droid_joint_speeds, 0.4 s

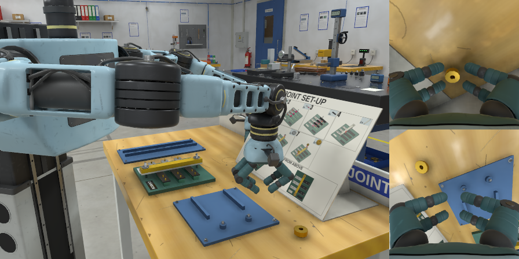R joints 89 -1 -100 65 93 -80 -133, 492 65 86, 0 0 -100, -94 -33 0, 19, tips 19 -18 109, 19 18 109, -19 17 109, -19 -17 109. L joints 85 81 -107 76 -85 68 88, 419 558 16, 0 0 -100, -6 100 0, 29, tips 19 23 109, 19 -23 109, -19 -23 109, -19 23 109. Torso joints 677. Base. Camera 533 -591 425, -28 92 -28, 96 28 -2

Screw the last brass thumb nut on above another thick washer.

[-0.01, 0.00, -0.01, 0.00, -0.01, 0.01, 0.00, 0.83, 0.000, 0.000, 0.000, 0.000, 0.000, 0.000, 0.000, 0.000, 0.000, 0.000, 0.000, 0.000, 0.04, -0.10, -0.10, -0.10, 0.06, -0.07, 0.59, 0.82, 0.000, -0.009, -0.004, 0.000, 0.009, -0.003, 0.000, 0.008, -0.003, 0.000, -0.007, -0.003, 0.006, 0.000, 0.000, 0.000]
